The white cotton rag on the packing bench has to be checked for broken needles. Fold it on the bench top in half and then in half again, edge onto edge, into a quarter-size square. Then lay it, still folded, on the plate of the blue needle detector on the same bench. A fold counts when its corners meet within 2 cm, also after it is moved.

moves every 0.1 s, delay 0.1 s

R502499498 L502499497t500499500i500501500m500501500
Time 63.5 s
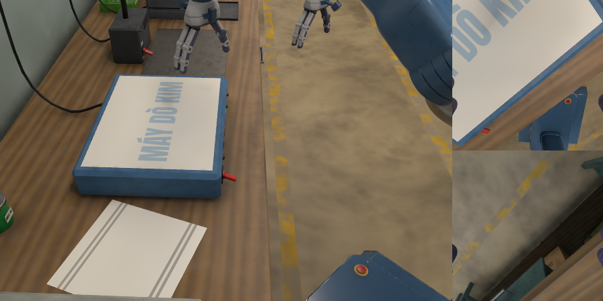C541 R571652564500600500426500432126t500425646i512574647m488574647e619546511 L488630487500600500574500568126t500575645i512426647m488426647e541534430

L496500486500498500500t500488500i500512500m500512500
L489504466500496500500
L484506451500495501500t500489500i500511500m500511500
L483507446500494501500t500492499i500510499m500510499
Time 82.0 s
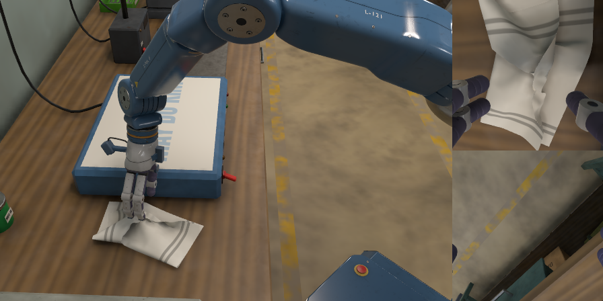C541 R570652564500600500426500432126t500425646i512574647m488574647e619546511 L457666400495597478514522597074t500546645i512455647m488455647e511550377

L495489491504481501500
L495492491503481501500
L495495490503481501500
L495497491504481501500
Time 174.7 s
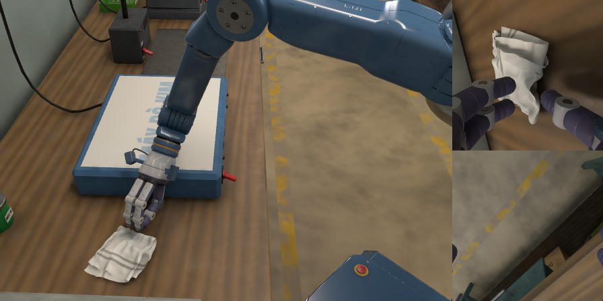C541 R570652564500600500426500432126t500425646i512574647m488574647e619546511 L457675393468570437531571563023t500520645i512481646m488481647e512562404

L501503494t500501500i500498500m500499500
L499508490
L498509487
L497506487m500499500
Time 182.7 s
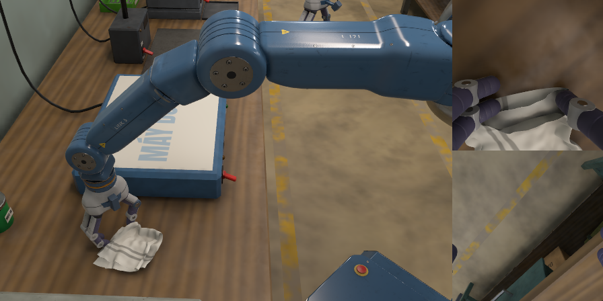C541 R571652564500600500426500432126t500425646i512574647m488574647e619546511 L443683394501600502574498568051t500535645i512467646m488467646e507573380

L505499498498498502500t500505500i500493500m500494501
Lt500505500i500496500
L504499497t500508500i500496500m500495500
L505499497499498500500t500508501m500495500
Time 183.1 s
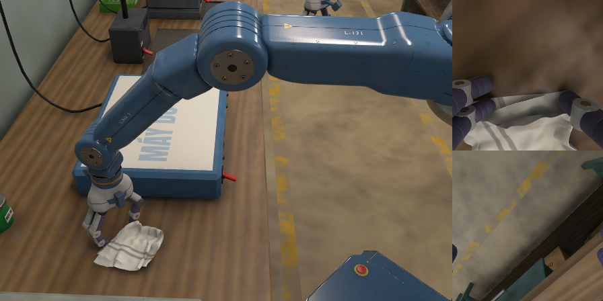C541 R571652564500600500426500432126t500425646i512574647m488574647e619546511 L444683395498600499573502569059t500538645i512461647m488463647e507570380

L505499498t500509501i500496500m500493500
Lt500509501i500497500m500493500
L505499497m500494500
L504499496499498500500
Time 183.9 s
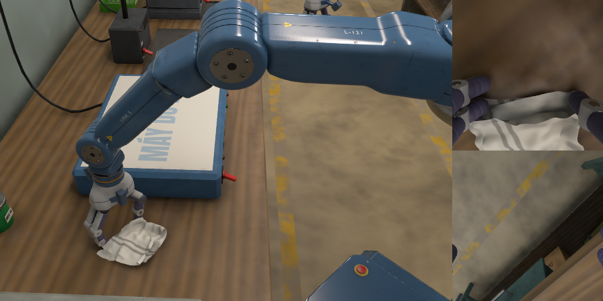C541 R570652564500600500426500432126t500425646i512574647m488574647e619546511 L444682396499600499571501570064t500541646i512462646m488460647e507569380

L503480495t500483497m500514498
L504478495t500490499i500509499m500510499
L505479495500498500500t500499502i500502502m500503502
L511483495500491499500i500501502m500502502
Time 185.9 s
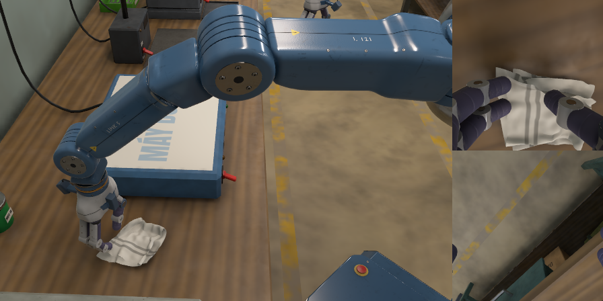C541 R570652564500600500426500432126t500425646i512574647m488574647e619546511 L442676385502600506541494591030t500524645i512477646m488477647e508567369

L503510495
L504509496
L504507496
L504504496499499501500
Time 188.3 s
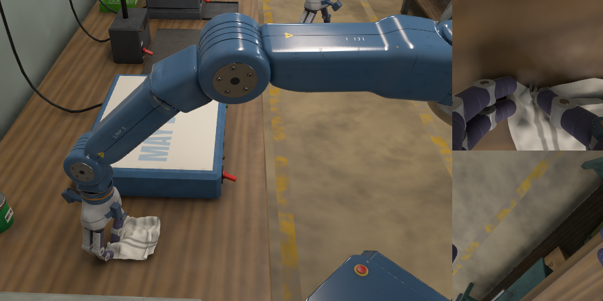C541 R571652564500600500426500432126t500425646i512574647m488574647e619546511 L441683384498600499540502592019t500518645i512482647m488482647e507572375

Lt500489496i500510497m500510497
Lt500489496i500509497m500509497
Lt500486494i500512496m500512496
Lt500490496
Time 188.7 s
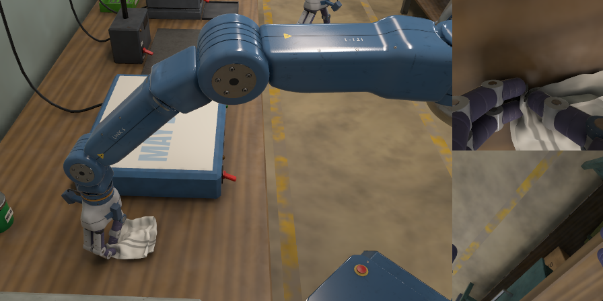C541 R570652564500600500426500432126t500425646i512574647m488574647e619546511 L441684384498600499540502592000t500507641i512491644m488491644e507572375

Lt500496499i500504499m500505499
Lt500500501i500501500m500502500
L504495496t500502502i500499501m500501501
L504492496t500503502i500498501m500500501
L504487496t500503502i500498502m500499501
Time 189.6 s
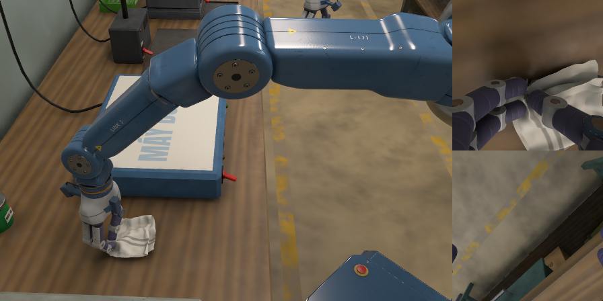C541 R570652564500600500426500432126t500425646i512574647m488574647e619546511 L441678384498600499540502592001t500509644i512491646m488491645e507567372

L516486507500503499500t500514501i500487501m500487501
L522489513500505499500t500511501
L525489515500506500500
L521490511500504500500
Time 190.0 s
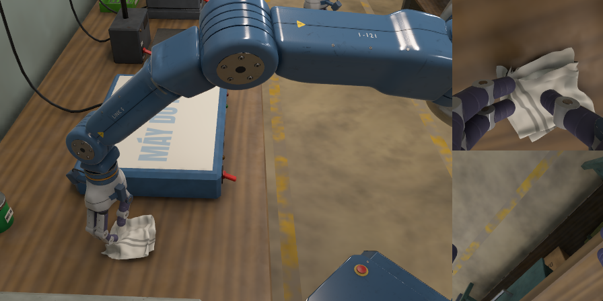C541 R570652564500600500426500432126t500425646i512574647m488574647e619546511 L446673388499600499544501590025t500522645i512480647m488480646e509561368

hold
L506497496500500499500
L504497495
hold
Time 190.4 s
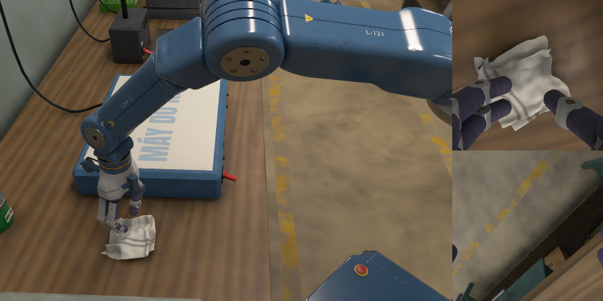C541 R570652564500600500426500432126t500425646i512574647m488574647e619546511 L450672392499600500548501588029t500524646i512478647m488478646e510558367

L501497496497497501500t500509500i500491500m500491500
L496499496492492503500
L492501498488489504500
L491502499487488505500
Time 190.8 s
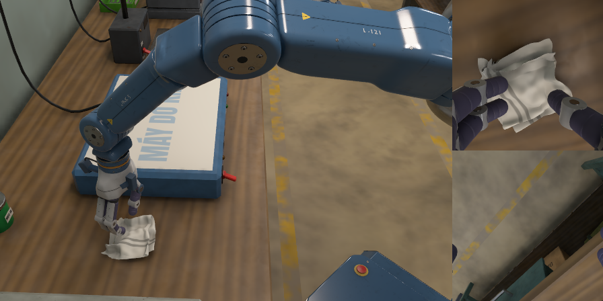C541 R571652564500600500426500432126t500425646i512574647m488574647e619546511 L448672392498600495544506590040t500529646i512472647m488472647e509559370

L491502499486488505500
L492502498487489505500
L493503498488490505500
L495504497490492504500
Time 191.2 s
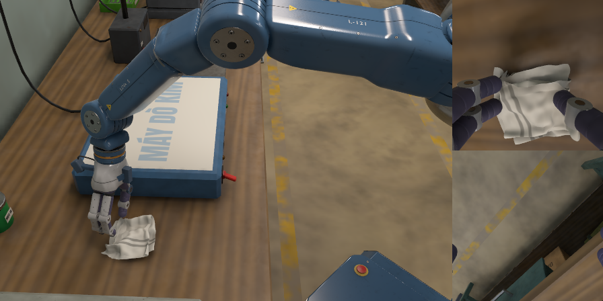C541 R570652564500600500426500432126t500425646i512574647m488574647e619546511 L442674393494596474526527593047t500532646i512469647m488469647e508565388

L498506497494494503500
L501508497497496502500
L502508495
L504506495
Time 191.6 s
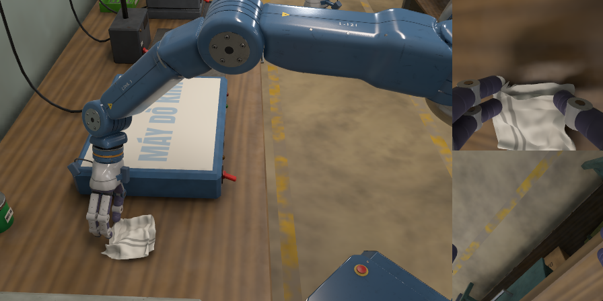C541 R570652564500600500426500432126t500425646i512574647m488574647e619546511 L440679393493594466518535592047t500532646i512469647m488469647e508572393

L504503494501500500500t500502500i500498500m500498500
L503500493504499500500
L503500490507499499500t500506500i500496499m500496500
L503500489508499499500t500507500
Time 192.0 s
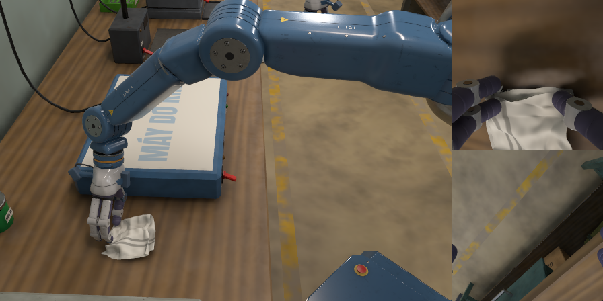C541 R571652564500600500426500432126t500425646i512574647m488574647e619546511 L440681393494595470518530594047t500531645i512467647m488467647e507573391

L502500489508499499500t500510501i500496500m500496500
L503501490509499498500t500509501
L503501491509500498500t500511501i500497500m500496500
L503502491510500498500
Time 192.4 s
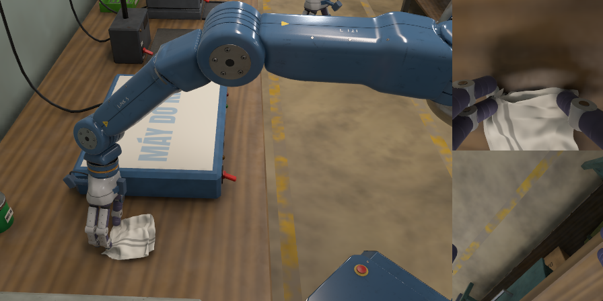C541 R571652564500600500426500432126t500425646i512574647m488574647e619546511 L440681392496598482518519597055t500536645i512464647m488464646e507572386

L502501492508500499500t500509500i500498500m500498500
hold
L504497494t500504500
L505494495499499500500t500496500i500504500m500503500
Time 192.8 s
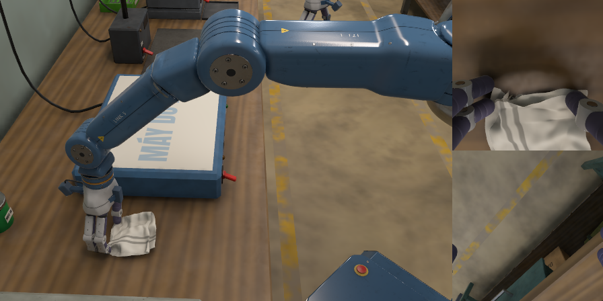C541 R571652564500600500426500432126t500425646i512574647m488574647e619546511 L439682391498600493519507598066t500545645i512462647m488462646e507573382

L504488495t500487499i500509499m500509499
L504482495t500478497i500515498m500515498
L504479495t500479496i500515497m500515497
L505479495t500487498i500511498m500511498
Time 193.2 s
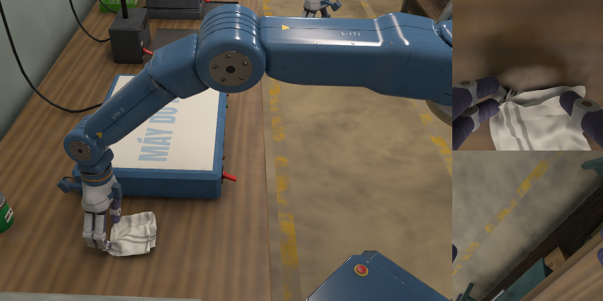C541 R570652564500600500426500432126t500425646i512574647m488574647e619546511 L439679391498600493519507598049t500534644i512469646m488469646e507570380

L508482497500499500500t500484496i500515497m500514497
L513488501501497500500t500503503i500497502m500498502
L518491504502495500500t500498501i500501501m500501501
L520492505503494499500t500509504i500492503m500492503
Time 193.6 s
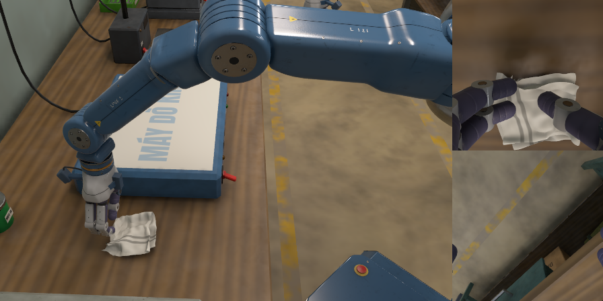C541 R570652564500600500426500432126t500425646i512574647m488574647e619546511 L441673392498600494517506598017t500517641i512483644m488483643e508564377

L521492505503495499500
L520492504502495500500
L516493502502496500500
L510495499
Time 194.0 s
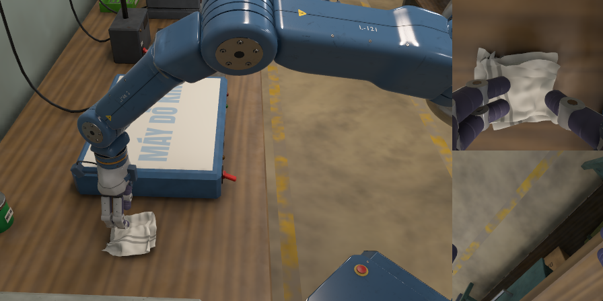C541 R571652564500600500426500432126t500425646i512574647m488574647e619546511 L449671397499600499509501600033t500525645i512476646m488475646e509558371

L505497496500499499500
hold
hold
hold
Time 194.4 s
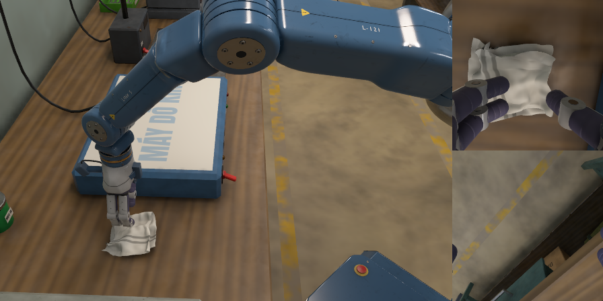C541 R570652564500600500426500432126t500425646i512574647m488574647e619546511 L450671397500600500509500600034t500526645i512475647m488475646e509558371

L495499491498506501500t500513500i500487500m500488500
L486502487497513501500t500518500i500482500m500482500
L483505486497516501500
L483505487498516501500
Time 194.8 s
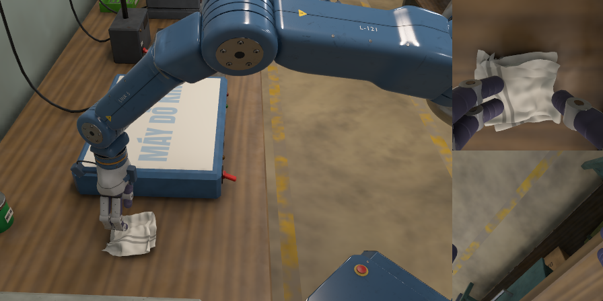C541 R571652564500600500426500432126t500425646i512574647m488574647e619546511 L446672395499600498518502598051t500535645i512467647m488467647e508560373

L486505488498514501500
L490506489498511501500
L495507491499507501500
L499509493499504500500
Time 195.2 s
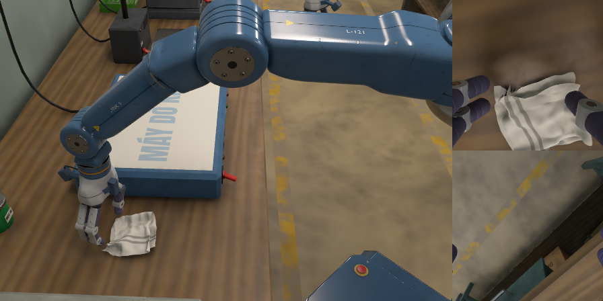C541 R570652564500600500426500432126t500425646i512574647m488574647e619546511 L438677391498600496539504592069t500543645i512458647m488457646e507570380

L502509495500501500500
L504508497
L504506496
L505503496500499500500t500499500i500501500m500501500
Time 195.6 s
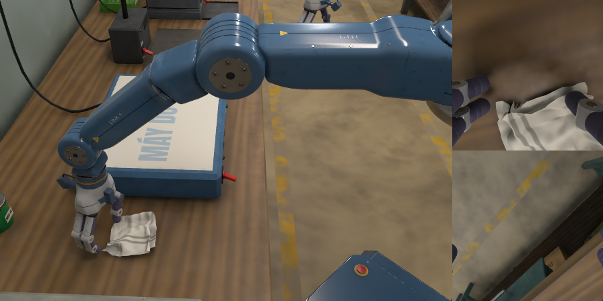C541 R570652564500600500426500432126t500425646i512574647m488574647e619546511 L437681391498600497541504591069t500543645i512458646m488457646e507575382

L505500496t500495500i500503500m500504500
L506499497t500497500m500503500
L506498497498498501500t500492500i500506500m500506500
L506497497497498502500t500498500i500502500m500502500
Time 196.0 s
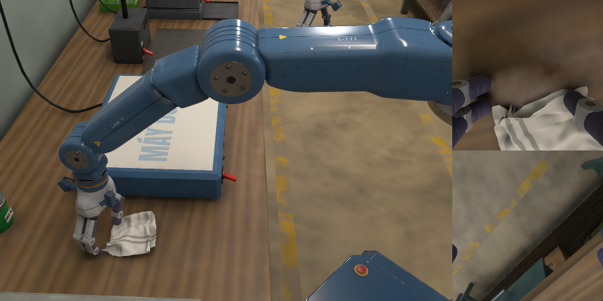C541 R571652564500600500426500432126t500425646i512574647m488574647e619546511 L437683392499600498541503591064t500541645i512460647m488460646e507576383

L506497497496498502500t500491500i500506500m500507500
L505497497495498502500t500484497i500512498m500512498
L505497497496498502500t500482497i500514498m500514498
L505498496497497501500i500512498m500511498
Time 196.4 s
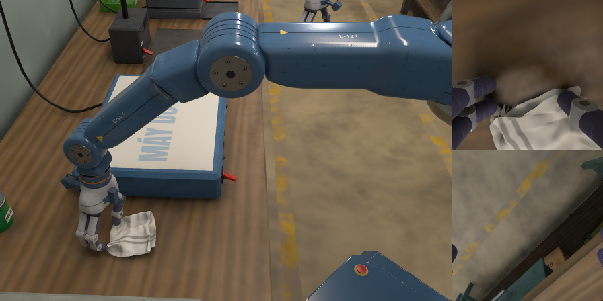C541 R571652564500600500426500432126t500425646i512574647m488574647e619546511 L438683392497600493539507592044t500529644i512469646m488469646e507574384

L506497496499497500500t500510502i500494501m500494501
L506497497501498500500t500512503i500492502m500493502
L506497497502498500500t500514503i500492502
L505498496501498499500t500510503
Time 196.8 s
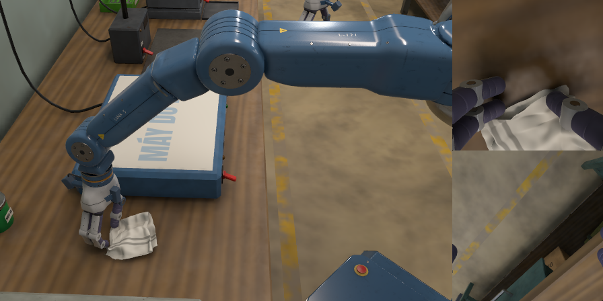C541 R570652564500600500426500432126t500425646i512574647m488574647e619546511 L438683393497600493537507593041t500528644i512470646m488470646e507574384

Lt500508502
L504498497500499500500t500507501m500499500
L504496496
L504492495i500499500
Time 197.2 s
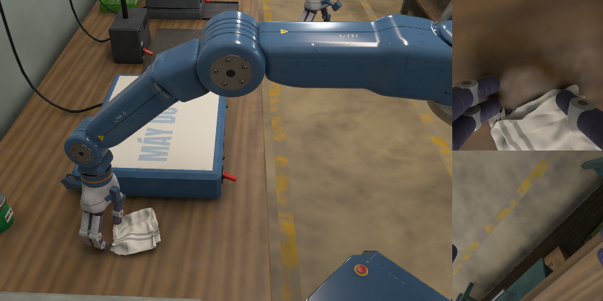C541 R571652564500600500426500432126t500425646i512574647m488574647e619546511 L439682393498600496535505593051t500536646i512467647m488468647e507574383

L504486495499500500500m500499500
L503480495499501501500t500498500
L504479495t500496500
L505480495499499500500t500494500i500505500m500505500
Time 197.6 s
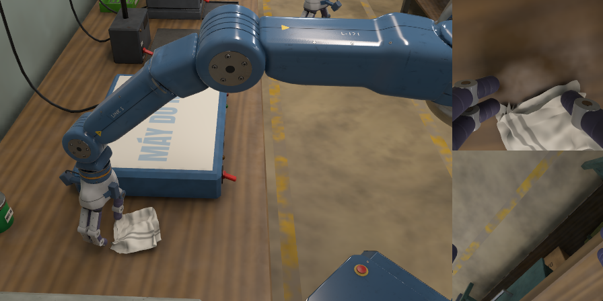C541 R570652564500600500426500432126t500425646i512574647m488574647e619546511 L438678393497600495537505593055t500539646i512466647m488467647e507569380

L509485497500494499500t500488500
L513489500501489500500t500494500i500505500
L516492500502487500500t500494499i500505500m500505500
L517492500502486500500t500496499m500503500
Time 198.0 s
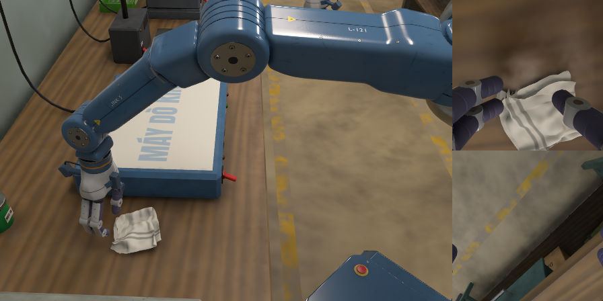C541 R570652564500600500426500432126t500425646i512574647m488574647e619546511 L440673394498600496530504595042t500530646i512470647m488471647e507565378

L516491500502486499500t500488497i500509498m500508498
L515492500502487499500t500496499i500503499m500503499
L511494498501492499500t500490497i500509498m500508498
Lt500505501i500498501m500498501
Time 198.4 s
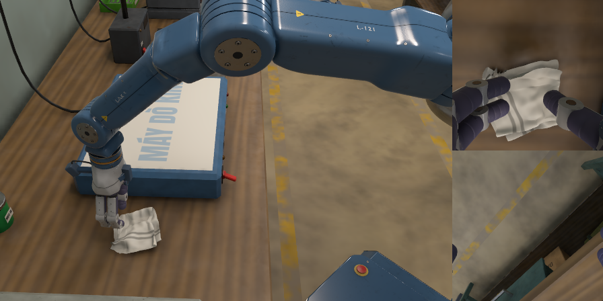C541 R571652564500600500426500432126t500425646i512574647m488574647e619546511 L446671396499600500511500599028t500522644i512477646m488477645e508560373

L504497495499499500500i500497501
L504497495
Lt500503501
L505497497499499500500t500497500i500505500m500504500
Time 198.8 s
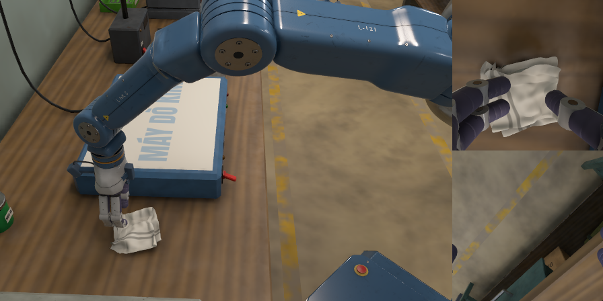C541 R570652564500600500426500432126t500425646i512574647m488574647e619546511 L446671396499600500508500600033t500526645i512476646m488476646e509559373

L508500503499494500500t500496500i500505500
L512504509500489500500i500505500
L513506511500489500500t500501500i500501500m500499500
L511507509500491500500t500494499i500505499m500504499
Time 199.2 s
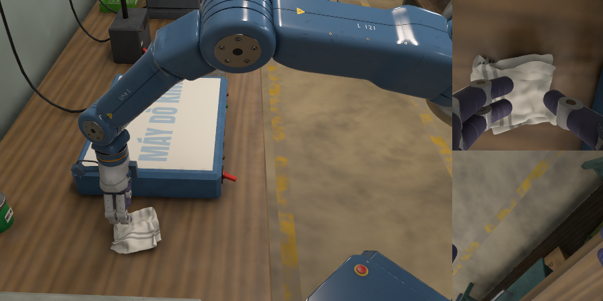C541 R570652564500600500426500432126t500425646i512574647m488574647e619546511 L449673400500600500499500600026t500523645i512480647m488479646e508559376

L508508506499493500500t500498500i500501500m500502500
L506510502t500492498i500506498m500506499
L504509499500498501500t500501501i500499501m500499501
L503508497t500494498i500505499m500504499
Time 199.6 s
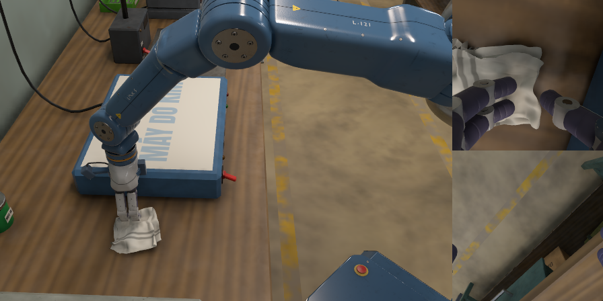C541 R570652564500600500426500432126t500425646i512574647m488574647e619546511 L451677404500600499491501600021t500519645i512482646m488481646e508561380

L503507496t500503501i500497501m500498501
L503506495t500502501
Lm500498501
L503498496
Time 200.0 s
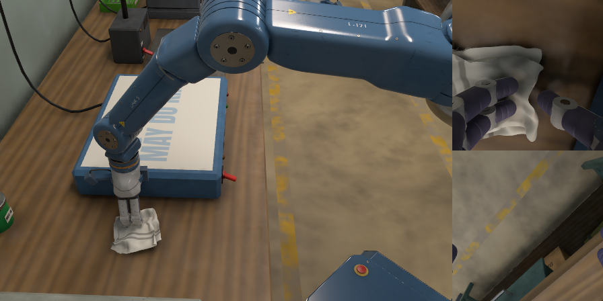C541 R570652564500600500426500432126t500425646i512574647m488574647e619546511 L451682404499600500491500600020t500519645i512483646m488482646e508564382

hold
hold
L503498495
L503499494t500496499i500502499m500503499
L503499493t500495500i500504500m500505500
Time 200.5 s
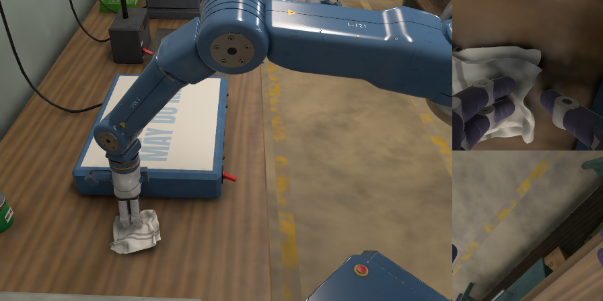C541 R571652564500600500426500432126t500425646i512574647m488574647e619546511 L451682404499600500491500600022t500520645i512481646m488481647e508564382

L502498493
L503498493t500496500i500504500m500504500
L503497493t500496500i500504500m500504500
Lt500499500i500501500m500501500
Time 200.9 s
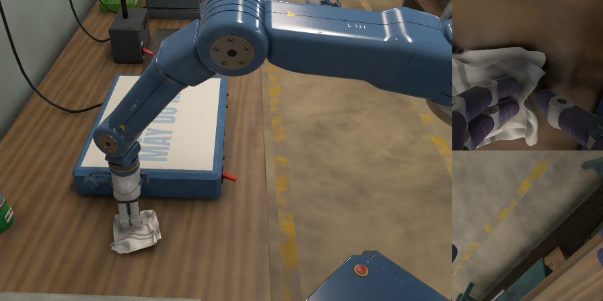C541 R571652564500600500426500432126t500425646i512574647m488574647e619546511 L451683403499600500491500600012t500515645i512485646m488486646e507565381

Lt500496499i500502499m500503499
Lt500499500i500501500m500501500
L503497496t500496498i500502499m500503499
Lt500497501i500503501m500503501
Lt500497501i500503501m500504501
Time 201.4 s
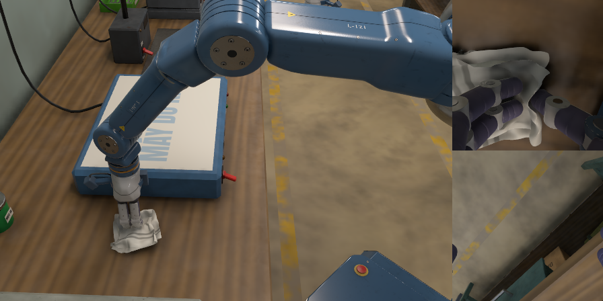C541 R570652564500600500426500432126t500425646i512574647m488574647e619546511 L451683403499600500491500600005t500510644i512488646m488490646e507565381

Lt500498501i500503501
Lt500496500i500505500m500505500
Lt500495500i500505500m500505500
Li500505500m500505500
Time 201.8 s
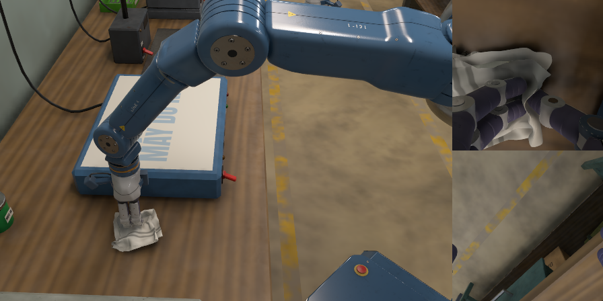C541 R571652564500600500426500432126t500425646i512574647m488574647e619546511 L451683403499600500491500600000t500508645i512492647m488493647e507564381

Lt500495500i500505500m500506500
Lt500494499i500506499
Lt500496499i500503499m500504499
Lt500492496i500506497m500507496
Lt500491496
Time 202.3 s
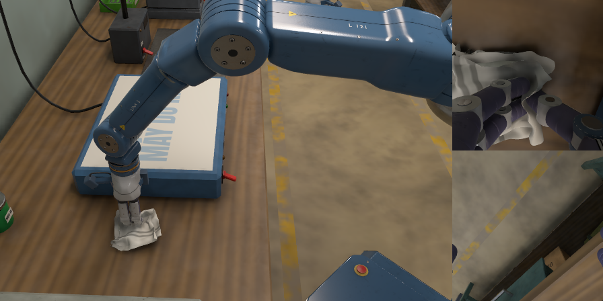C541 R571652564500600500426500432126t500425646i512574647m488574647e619546511 L451682403499600500491500600000t500507647i512494648m488494648e507564381

L503496495
L503492495
L503488495
L503485494
L503482493
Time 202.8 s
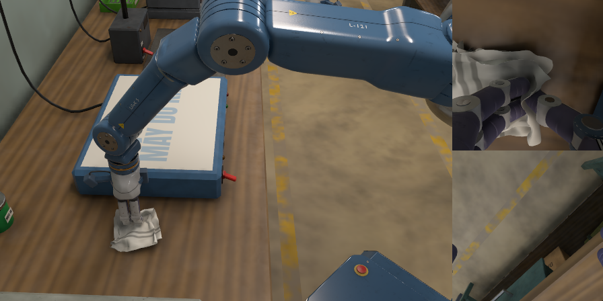C541 R570652564500600500426500432126t500425646i512574647m488574647e619546511 L451680403499600500491500600000t500506647i512494647m488494648e508562379

L504482492
L504487493
hold
hold
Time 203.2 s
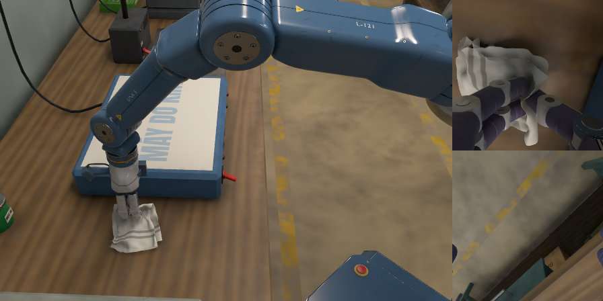C541 R571652564500600500426500432126t500425646i512574647m488574647e619546511 L451675401499600500491500600000t500506647i512494647m488494648e509559376

hold
hold
hold
hold
L503497495
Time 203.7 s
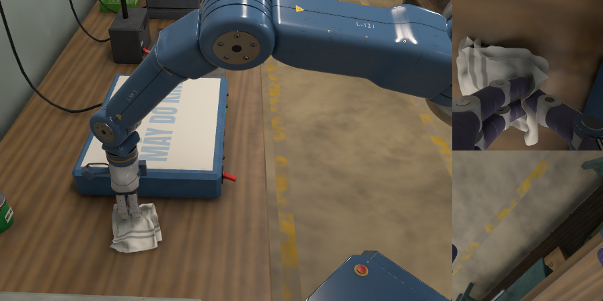C541 R570652564500600500426500432126t500425646i512574647m488574647e619546511 L451675401499600500491500600000t500506647i512494647m488494648e509559376

hold
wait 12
L504486492
L505474488499500500500
L505467486498501500500
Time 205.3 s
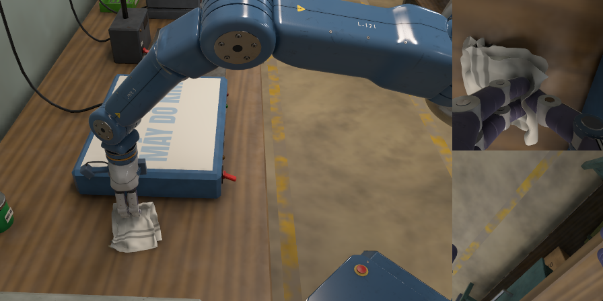C541 R570652564500600500426500432126t500425646i512574647m488574647e619546511 L451672401499600500491500600000t500506647i512494647m488494648e509558375

L505466487497502500500
L505463488496504500500
L505461490495505500500
L505460494493507501500
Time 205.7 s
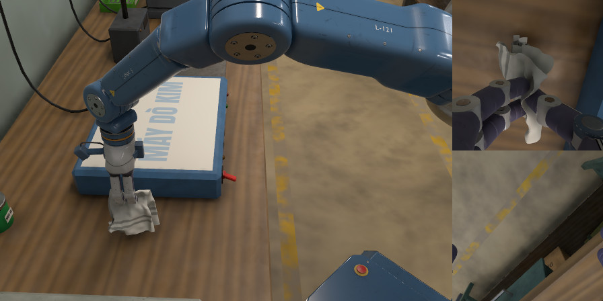C541 R570652564500600500426500432126t500425646i512574647m488574647e619546511 L451657398498600496497504600000t500506647i512494647m488494648e513550363

L505459498492509501500
L505459503490511502500
L505462509489512502500
L507473519490512502500
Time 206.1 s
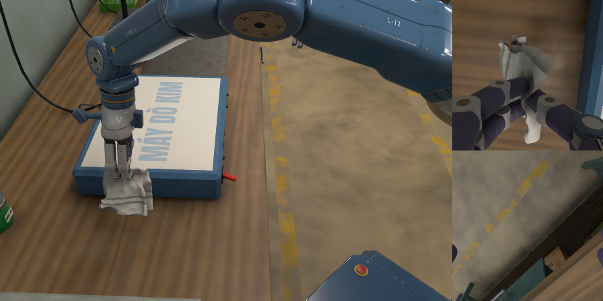C541 R571652564500600500426500432126t500425646i512574647m488574647e619546511 L452640401493598484513517598000t500506647i512494647m488494648e516541366

L508482529490511502500
L508491537490511502500
L509496543491511502500
L509499546492512502500
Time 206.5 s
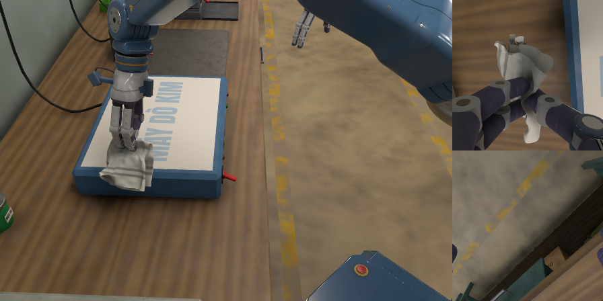C541 R570652564500600500426500432126t500425646i512574647m488574647e619546511 L453636414487595473526530592000t500506647i512494647m488494648e518535381

L509500545492511502500
L509500546492511502500
L510501544492510502500
L511503541494509502500
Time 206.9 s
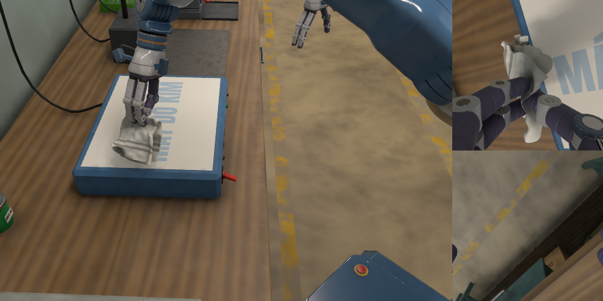C541 R570652564500600500426500432126t500425646i512574647m488574647e619546511 L457636437478590462541543580000t500506647i512494647m488494648e525537412

L513507538495507501500
L515511532497505501500
L517515528
L517517525
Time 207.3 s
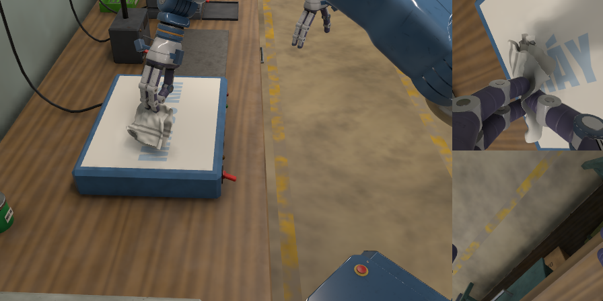C541 R570652564500600500426500432126t500425646i512574647m488574647e619546511 L462641451474588459547548574000t500506647i512494647m488494648e529542424

L518519524
L517521521
L517523517500500500500
L515523513
